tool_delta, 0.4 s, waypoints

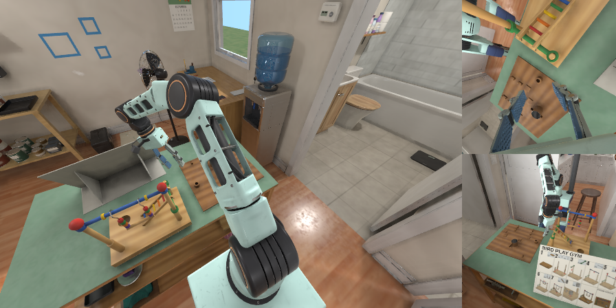R -270 547 486, 35 93 -7, -92 36 17, 68. Base. Camera 751, 0 70 71, 100 0 0

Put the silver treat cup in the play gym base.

R380439554476507543500 B500500500
